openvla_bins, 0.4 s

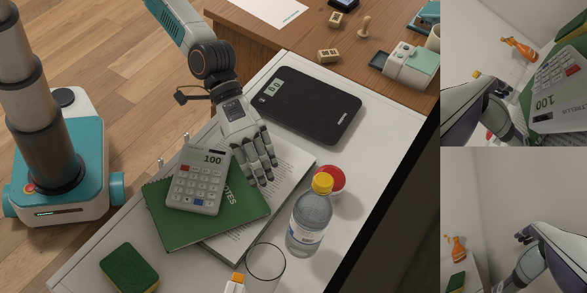R -480 -6 668, 69 63 36, -5 53 -85, 93, tips 15 -10 122, 21 103 119, 4 105 123, -13 105 119, -28 101 98. L 55 40 933, 33 80 50, -20 -45 87, 93, tips 13 9 122, 21 -103 119, 4 -105 123, -13 -106 119, -28 -102 98. Camera 821, 3 -62 -79

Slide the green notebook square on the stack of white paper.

127 128 128 128 128 128 255 128 128 128 128 128 128 128 128 128 128 128 128 128 128 128 121 127 129 128 128 128 255 129 129 128 128 128 128 128 128 128 128 128 128 128 128 128
